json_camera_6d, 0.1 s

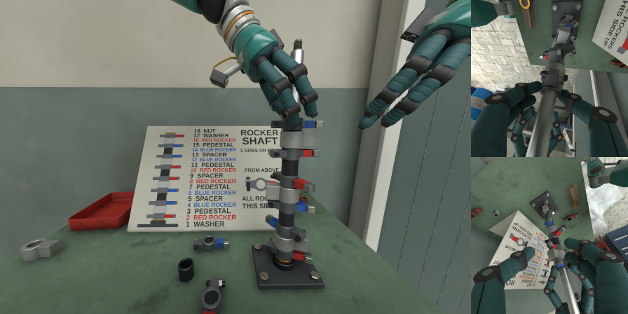R 205 -60 229, -56 78 27, -42 1 -91, 43, tips 0 -30 145, 12 29 146, -12 30 146. L 95 -65 249, 53 85 -2, 8 -2 100, 26, tips 0 20 145, 12 -19 146, -12 -28 147. Base. Head 0 11. Camera 263, 0 -98 -19
{"right": {"position": [0.205, -0.060, 0.229], "rotation": [0.709, 0.626, -0.325, -0.424, 0.010, -0.906], "gripper": 0.043, "thumb": [0.000, -0.030, 0.145], "index": [0.012, 0.029, 0.146], "middle": [-0.012, 0.030, 0.146]}, "left": {"position": [0.095, -0.065, 0.249], "rotation": [-0.844, 0.530, 0.084, 0.084, -0.024, 0.996], "gripper": 0.026, "thumb": [0.000, 0.020, 0.145], "index": [0.012, -0.019, 0.146], "middle": [-0.012, -0.028, 0.147]}, "base": [0.000, 0.000, 0.000], "head": [0.000, 0.190]}

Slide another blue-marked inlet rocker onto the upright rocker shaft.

{"right": {"position": [0.205, -0.060, 0.228], "rotation": [0.709, 0.626, -0.325, -0.424, 0.010, -0.906], "gripper": 0.043, "thumb": [0.000, -0.031, 0.145], "index": [0.012, 0.029, 0.147], "middle": [-0.012, 0.030, 0.146]}, "left": {"position": [0.095, -0.066, 0.249], "rotation": [-0.844, 0.530, 0.084, 0.084, -0.024, 0.996], "gripper": 0.013, "thumb": [0.000, 0.019, 0.145], "index": [0.012, -0.018, 0.146], "middle": [-0.012, -0.028, 0.147]}, "base": [0.000, 0.000, 0.000], "head": [0.000, 0.190]}
